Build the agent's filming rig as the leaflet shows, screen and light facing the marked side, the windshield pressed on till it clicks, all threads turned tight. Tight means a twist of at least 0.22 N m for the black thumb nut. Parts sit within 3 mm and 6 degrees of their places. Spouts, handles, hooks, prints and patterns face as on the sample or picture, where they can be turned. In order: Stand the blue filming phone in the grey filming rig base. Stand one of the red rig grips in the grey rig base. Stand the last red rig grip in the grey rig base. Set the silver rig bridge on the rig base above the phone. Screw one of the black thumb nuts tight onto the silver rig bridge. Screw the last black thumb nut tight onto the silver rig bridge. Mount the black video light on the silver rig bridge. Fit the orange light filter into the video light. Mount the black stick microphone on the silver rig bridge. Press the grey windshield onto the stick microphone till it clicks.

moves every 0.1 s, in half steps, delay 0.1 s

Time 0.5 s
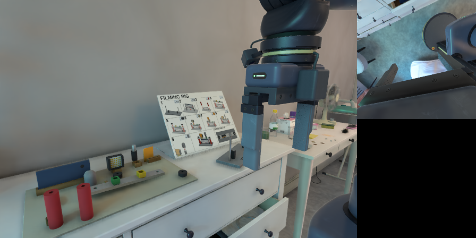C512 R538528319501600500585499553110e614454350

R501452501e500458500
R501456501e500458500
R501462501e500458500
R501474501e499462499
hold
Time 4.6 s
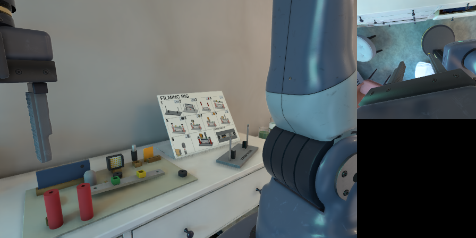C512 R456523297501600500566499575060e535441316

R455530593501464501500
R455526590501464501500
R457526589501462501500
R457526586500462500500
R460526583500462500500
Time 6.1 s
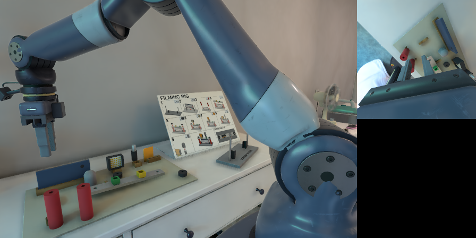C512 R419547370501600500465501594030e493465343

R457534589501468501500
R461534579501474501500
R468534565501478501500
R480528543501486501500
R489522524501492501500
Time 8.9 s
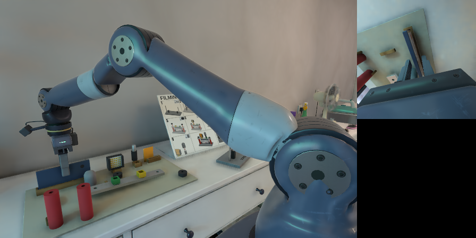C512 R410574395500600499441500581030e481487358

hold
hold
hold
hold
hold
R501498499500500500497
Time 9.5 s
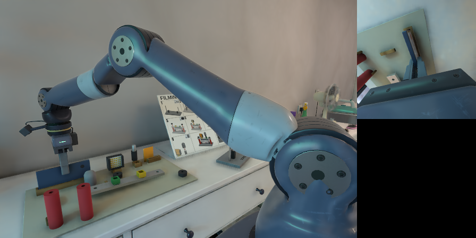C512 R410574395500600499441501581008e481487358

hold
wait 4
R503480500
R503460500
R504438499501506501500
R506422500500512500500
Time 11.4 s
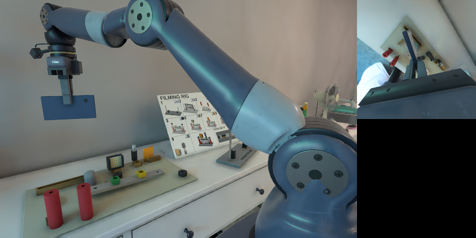C512 R420517400500600500487500599008e492471356

R606488541500536500500
R606490541500538500500
R607490540500538500500
R605492540500538500500
R602492540500538500500
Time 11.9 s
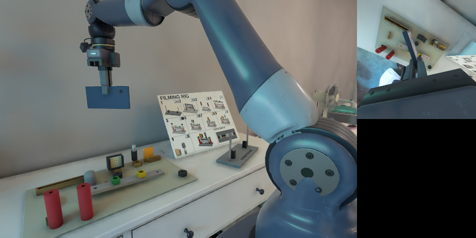C512 R450513411500600500525500597008e515454355

R600490541500538500500
R600490538500538500500
R599492537500538500500
R598492538500538497500
R598492538500538497500
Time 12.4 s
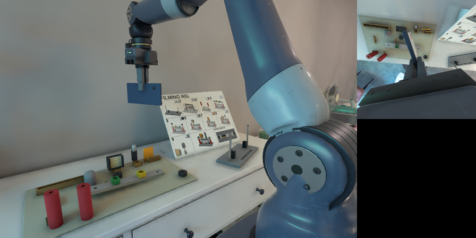C512 R474511421499600500555501584008e526449354

R598492538500538500500
R600492538500538500500
R596492536500536500500
R598492538501538499500
R598492538501538499500
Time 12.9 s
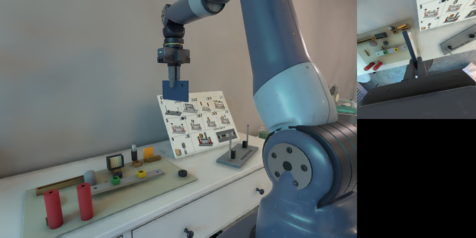C512 R503509433500600499583501556008e538447356

R598492538500538500500
R599492539500538500500
R602492540501538499500
R600492538501538499500
R602492540500538500500
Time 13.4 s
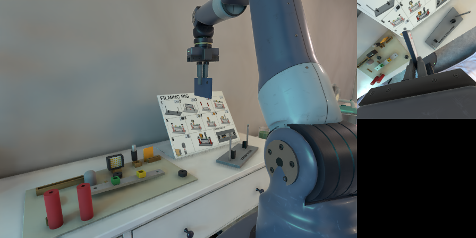C512 R529507444500600500597500523008e546449361

R603492541500538500500
R603496541501536499500
R596514536500536497500
R584540532500536500500
R563570524500534500500
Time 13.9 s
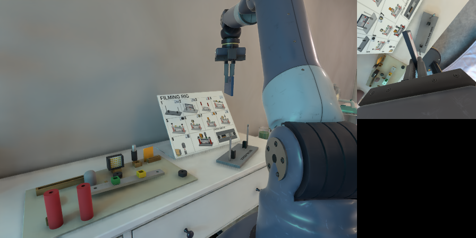C512 R554507453500600500600500491008e553453369

R545592516500532500500
R527604508501532499500
R518608505501532499500
R511610503500530500500
R507606502500528500500
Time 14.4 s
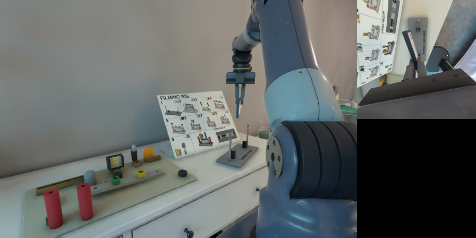C512 R566532458500600500592500461008e557457375

R503598500501524499500
R501586499501520499500
R501562499501514501500
R501540499501508501500
R501518499500504500500
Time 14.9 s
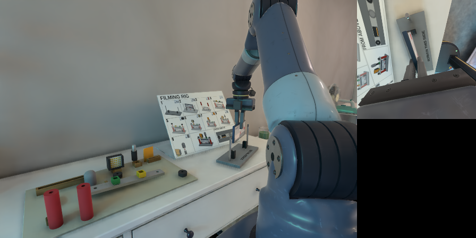C512 R567557459500600500582500443008e559463382

hold
hold
hold
R500498497
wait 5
R499498499
hold
R499500499
hold
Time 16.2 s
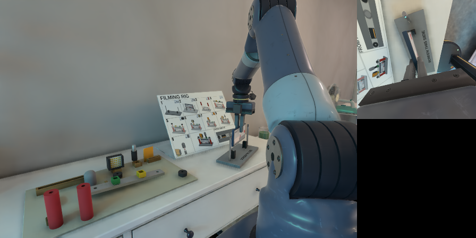C512 R567560458500600500581500441008e559464383

hold
hold
R500498494
R500502492
R502504490
R503504489500502500500
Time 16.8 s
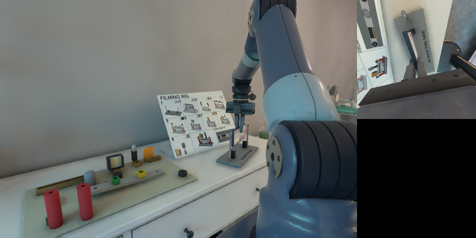C512 R567561458500600500581500441008e559463382

R502504490
R502506493
R500510494
R502510496
R500510497
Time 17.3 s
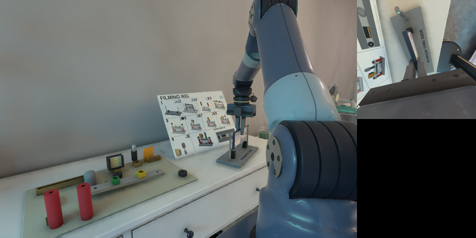C512 R567563456500600500580500440008e559463382

R500510497
R499510499
R500510500
R500510500
R501508499503500500500
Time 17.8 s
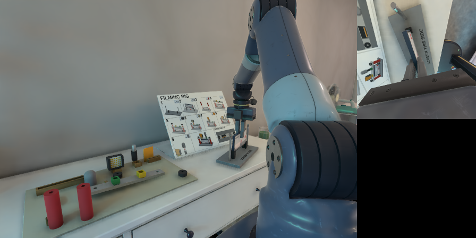C512 R567566456500600500580500440008e559464383

R500508497
R500508497
R499510499
R500510497
R500510497
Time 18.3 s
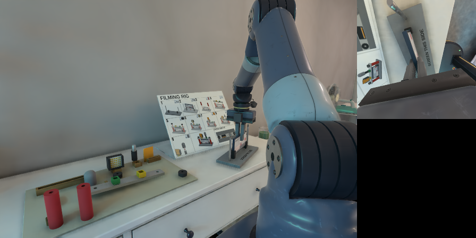C512 R567569456500600501580500440008e559465384

R501510499
R500510500
R500510500
R499506499
hold
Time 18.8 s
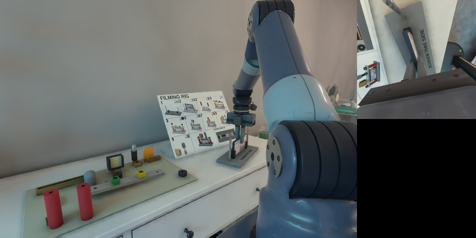C512 R567572456500600501580500440008e559466385

R500504497
hold
hold
R500502497500500500515
R500500497
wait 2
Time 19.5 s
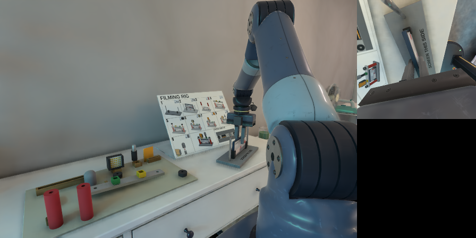C512 R567572456500600500580500440019e559467386

hold
R499480499
R499464499501500499525
R499448499
R496442493
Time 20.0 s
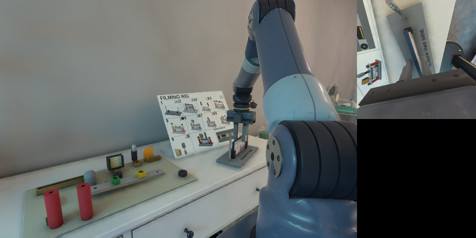C512 R567567456500600501580500440030e559464383

R474438478
R451442458499498501500
R432456443499496501500
R422472436500496500500
R416484433500494500500
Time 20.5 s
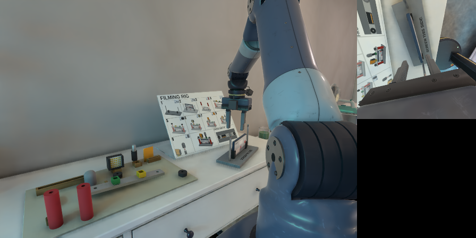C512 R558554448500600501581500442048e554456373

R416492433
R416496433499496501500
R415498431499494501500
R414498433500494500500
R416500433500494500500
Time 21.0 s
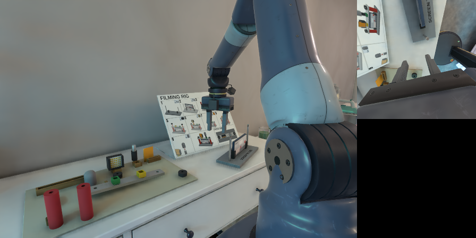C512 R535551430500600501584500445048e546448359

R416500433499494501500
R416500433499494501500
R416500433499494501500
R416500433499494501500
R416498433
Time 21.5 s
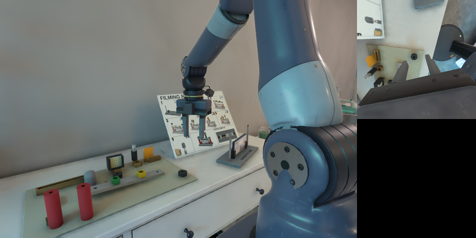C512 R509552410501600500587500451048e538444347

R418500434499496501500
R416500436500494503500
R416500433500494503500
R416498433499494501500
R415498431499494501500
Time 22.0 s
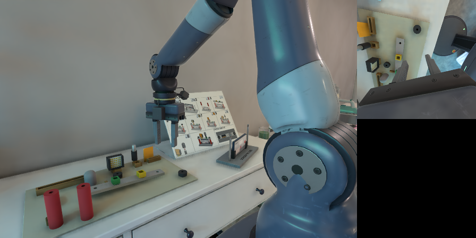C512 R489552394500600501589500454048e534443342

R416500433499494501500
R416500433499494501500
R418502434
R415504434500496500500
R418508434500494500500
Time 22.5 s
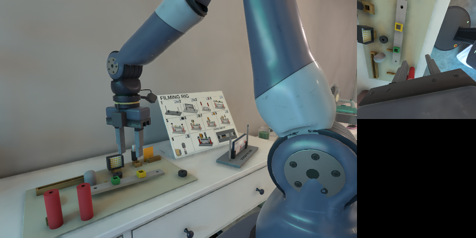C512 R466552376500600500591500459048e524445338

R422512436499496501500
R429520443499496501500
R442528455
R464532470499498501500
R485526487
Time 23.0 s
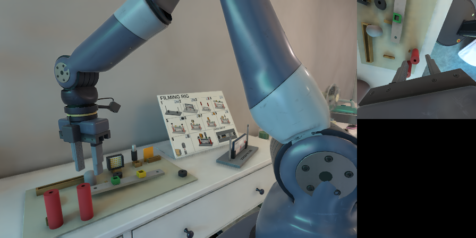C512 R445557360501600500593499462048e511450336

R496514496
hold
hold
R504498502
hold
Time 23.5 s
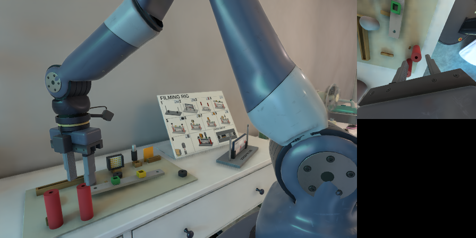C512 R443560358501600500593499463048e507452336

hold
R504498502
R506498503
hold
hold
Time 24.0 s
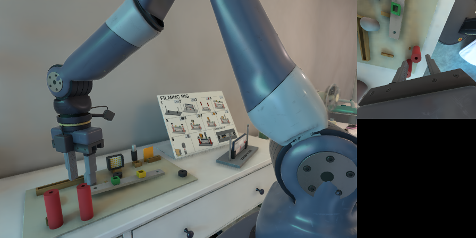C512 R443560359500600500593500463048e508452336

hold
R503514500
R501530501501498501500
R501542501
R501542501
R501534501
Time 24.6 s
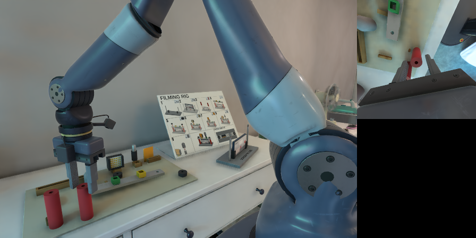C512 R443567359500600500593500464048e505454337

R503522500
R503510500
R503502500
hold
R503498500500500500474
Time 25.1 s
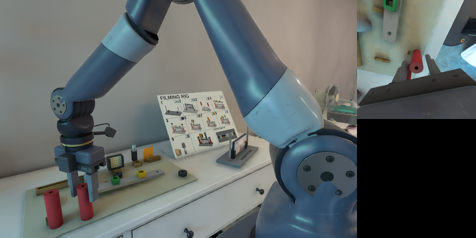C512 R443572359500600500593500464048e502456338

hold
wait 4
R503498500500500500492
hold
hold
hold
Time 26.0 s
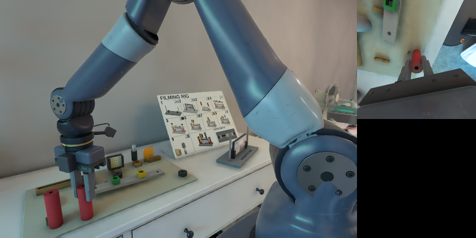C512 R443572359500600500593500464028e502456338

hold
R503482500
R506464503
R519450515
R537446528
R559454549499498501500
R575464564499496501500
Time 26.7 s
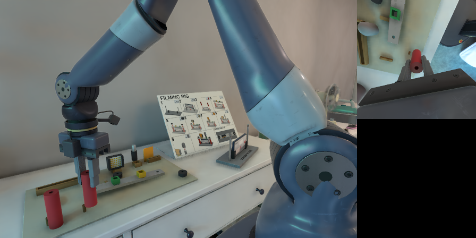C512 R447563362500600500593500464028e509451337

R584474570500496500500
R585478569500496500500
R588482571500496500500
R586482573500496500500
R585484571501496499500
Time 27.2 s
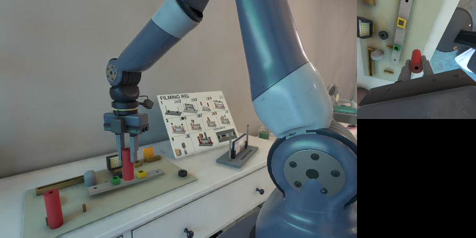C512 R471555382499600499595501467028e526445342

R585484571501496499500
R586486573500496500500
R585484571500494500500
R585484571500494500500
R585484571500496500500
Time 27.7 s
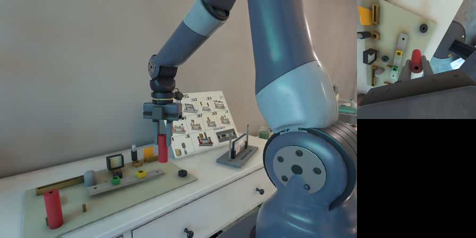C512 R491551399498600498596501471028e534444345

R585486571500496500500
R585486571500494500500
R584484570500494500500
R585484571501496499500
R586484570501496499500
